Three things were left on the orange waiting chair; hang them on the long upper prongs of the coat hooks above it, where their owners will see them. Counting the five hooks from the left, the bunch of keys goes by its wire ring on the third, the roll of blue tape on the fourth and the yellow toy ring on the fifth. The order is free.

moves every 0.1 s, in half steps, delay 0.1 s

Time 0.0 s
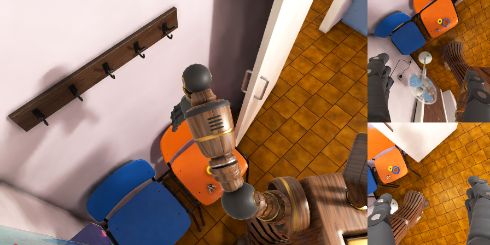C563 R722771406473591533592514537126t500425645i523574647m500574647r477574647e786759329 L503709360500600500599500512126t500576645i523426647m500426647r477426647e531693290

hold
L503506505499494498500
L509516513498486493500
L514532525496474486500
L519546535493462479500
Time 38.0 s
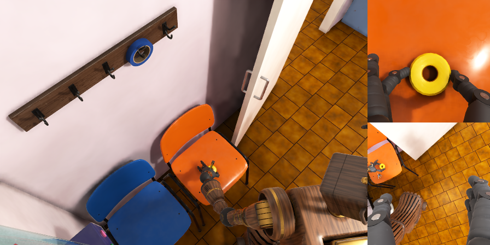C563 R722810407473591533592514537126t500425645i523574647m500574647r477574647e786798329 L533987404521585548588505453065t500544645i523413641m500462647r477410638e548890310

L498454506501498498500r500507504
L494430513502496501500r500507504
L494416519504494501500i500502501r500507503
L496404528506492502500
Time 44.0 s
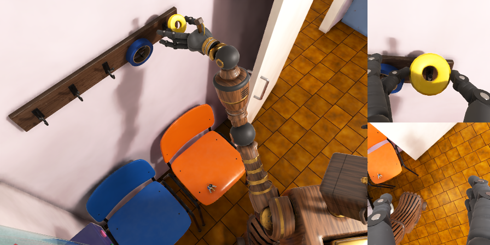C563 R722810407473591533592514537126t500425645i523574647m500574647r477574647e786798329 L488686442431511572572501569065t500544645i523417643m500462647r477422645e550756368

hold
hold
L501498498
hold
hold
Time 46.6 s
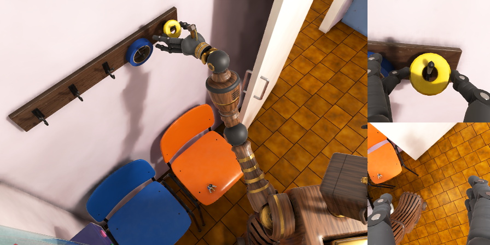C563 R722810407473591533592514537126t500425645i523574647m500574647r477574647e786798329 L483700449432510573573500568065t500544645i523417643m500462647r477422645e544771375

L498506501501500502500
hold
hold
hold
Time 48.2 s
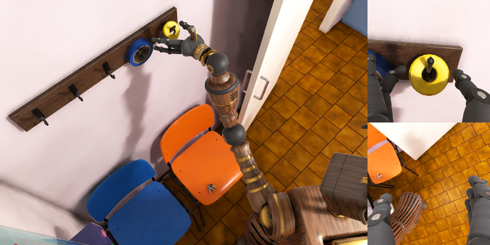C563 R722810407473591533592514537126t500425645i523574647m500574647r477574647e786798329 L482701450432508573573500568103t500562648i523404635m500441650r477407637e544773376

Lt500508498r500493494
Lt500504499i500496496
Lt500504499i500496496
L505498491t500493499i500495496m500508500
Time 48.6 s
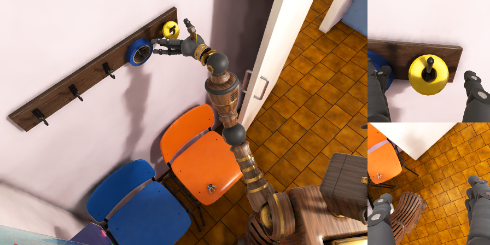C563 R722810407473591533592514537126t500425645i523574647m500574647r477574647e786798329 L482701450432508573573500568126t500574646i523402633m500426647r477399630e544773376

L517496478t500489500m500512500
L533492464t500490499m500511499
L547490451t500491499m500510499
L552508448499498498500t500492499m500511499
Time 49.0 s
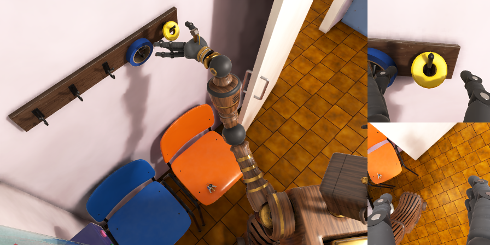C563 R722810407473591533592514537126t500425645i523574647m500574647r477574647e786798329 L488700444432508573573500568108t500564645i523399631m500439647r477398629e545776378

L552540457497496497500t500493500m500512500
L544572469495496496500t500494500m500513500
L535592481495496496500t500493500m500513495
L527600487493496494500t500492500m500512490
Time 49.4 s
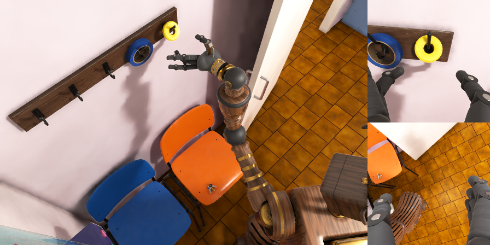C563 R722810406473591533592514537126t500425645i523574647m500574647r477574647e786798329 L499711435431511571572501570085t500557645i523398630m500454646r477398629e546792383

L527602487493496494500t500491499m500513485
L527602485495496496500t500491498m500504493
L525602486495498496500t500491495m500503494
L522604488493498494500t500490491m500502497
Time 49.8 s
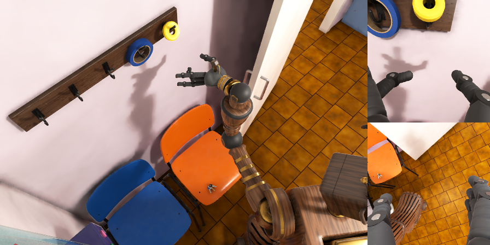C563 R722810406473591533592514537126t500425645i523574647m500574647r477574647e786798329 L505734432429515569570501572062t500547644i523398630m500467633r477398629e546813384

L520604489493496494500t500490488
L517604490493496494500t500490491
L517604492493498494500t500496500i500501500m500505498r500501501
L515604492493498494500t500501500i500499499m500500501r500499500
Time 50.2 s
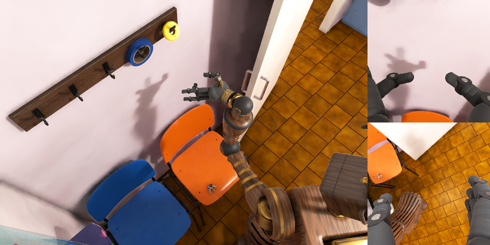C563 R722810407473591533592514537126t500425645i523574647m500574647r477574647e786798329 L509754430428520567568502573048t500535634i523398630m500469631r477398629e546828381

L510604493493498494500t500500496m500499501
L510604495493498494500t500499496m500499500
L510604495493498494500t500499500i500498498m500504498r500503502
L510604493491498493500t500500501i500497497m500499500r500501501
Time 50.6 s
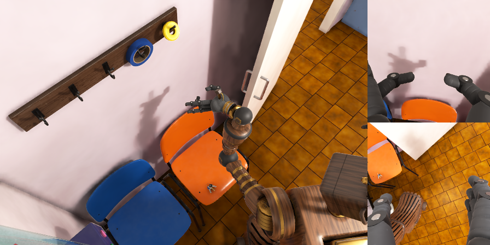C563 R722810407473591533592514537126t500425645i523574647m500574647r477574647e786798329 L511778428428526565568502574046t500533630i523400631m500470631r477396628e546847374

L509604492490498493500t500499499
L507604491490498493500
L507604491490498491500t500499498
L507604490490498491500
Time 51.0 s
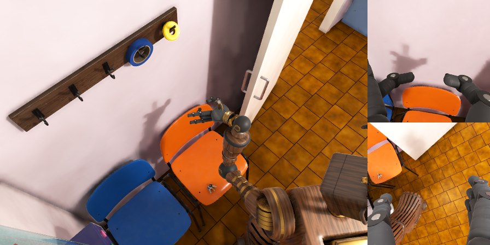C563 R722810407473591533592514537126t500425645i523574647m500574647r477574647e786798329 L514802427429533562567504575045t500533630i523400631m500470631r477397629e547863363

L508604488488498490500
L509602484487498488500
L509602482487498488500
L510602480487498488500
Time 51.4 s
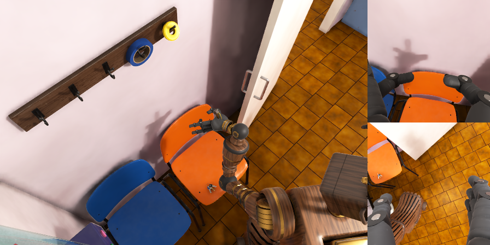C563 R722810407473591533592514537126t500425645i523574647m500574647r477574647e786798329 L515825424431544557566505575045t500532629i523400631m500469631r477397629e547875350

L510600478487498486500
L511600476485498485500
L514600475485498485500
L514600473485498485500
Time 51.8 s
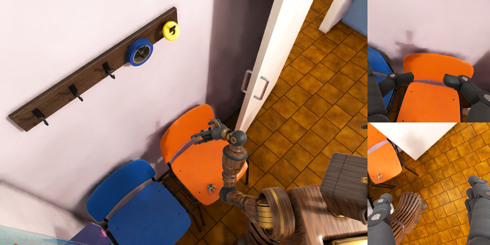C563 R722810407473591533592514537126t500425645i523574647m500574647r477574647e786798329 L518849419435556551565506576045t500532629i523400631m500469631r477397629e548883336

L515598471486498483500
L513598468484498483500
L513598468484498485500
L513598468485498485500
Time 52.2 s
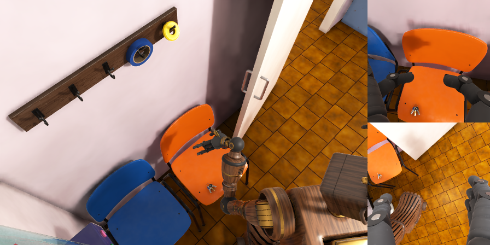C563 R722810407473591533592514537126t500425645i523574647m500574647r477574647e786798329 L521871412442569543565507576045t500532629i523400631m500469631r477397629e549888323

L513598468486498483500
L514598467484498483500
L512598466484498483500
L511598468486498483500
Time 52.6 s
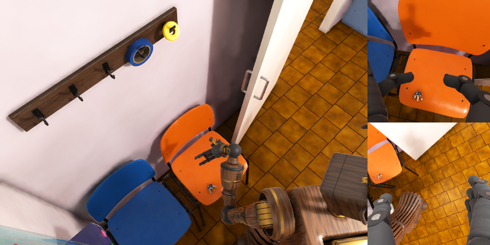C563 R722810406473591533592514537126t500425645i523574647m500574647r477574647e786798329 L524894405450580533564509576045t500532629i523400631m500469631r477397629e550891312

L509598467486500483500
L510598465484500483500
L510598465484498483500
L509598467486498483500
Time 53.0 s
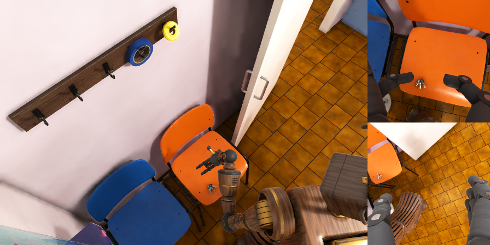C563 R722810406473591533592514537126t500425645i523574647m500574647r477574647e786798329 L527916397460589523565509576045t500532629i523400631m500469631r477397629e549891302

L510598465486498483500
L511598463485498481500
L511596463485498481500
L509596463486498483500
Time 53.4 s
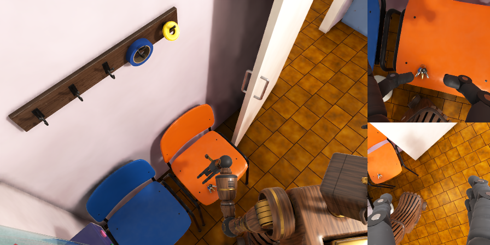C563 R722810406473591533592514537126t500425645i523574647m500574647r477574647e786798329 L529941388473596510564510576045t500532629i523400631m500469631r477397629e550892296

L511596462486498483500
L514594460486498483500
L514594458486498483500
L512592466489498487500
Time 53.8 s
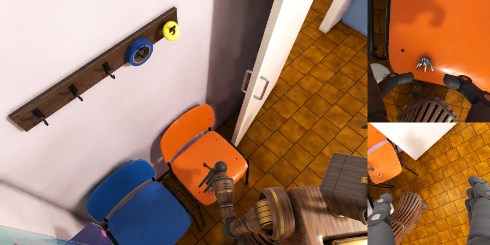C563 R722810407473591533592514537126t500425645i523574647m500574647r477574647e786798329 L532960380484599500564510576045t500532629i523400631m500469631r477397629e552892296

L507584481494498492500
L504568493
L501548498
L502528501
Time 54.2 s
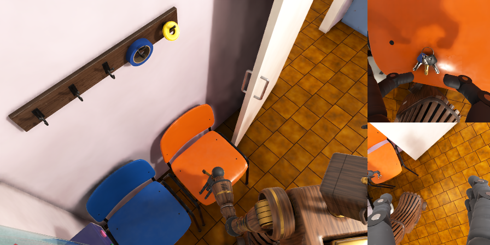C563 R722810407473591533592514537126t500425645i523574647m500574647r477574647e786798329 L534980375491599494564510576045t500532629i523400631m500469631r477397629e556894300

hold
hold
hold
hold
